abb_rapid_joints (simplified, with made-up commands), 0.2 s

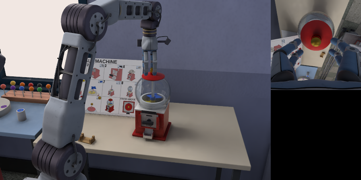R joints 23 17 80 0 82 144, 816 -210 323, 0 0 -100, -97 -23 0, 81, tips 19 -48 146, 18 48 146, -18 48 146, -18 -48 146. Torso joints 271. Base. Camera -308 -373 728, 89 18 -41, 19 -98 -1
MoveAbsJ [22.8,17.3,80.4,0.0,82.5,143.9], v10, fine, tool0;
g_MoveTo 80.6;
Set_thumb [18.6,-48.2,146.5];
Set_index [18.4,48.4,146.4];
Set_middle [-18.4,47.8,146.2];
Set_ring [-18.4,-47.6,146.5];
Set_torso [271.0];
Set_base [0.0,0.0,0.0];

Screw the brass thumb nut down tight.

MoveAbsJ [22.8,17.3,79.6,0.0,83.2,143.9], v30, fine, tool0;
g_MoveTo 80.1;
Set_thumb [18.7,-47.9,146.5];
Set_index [18.4,48.0,146.4];
Set_middle [-18.4,48.2,146.2];
Set_ring [-18.4,-48.0,146.5];
Set_base [0.0,0.1,0.0];
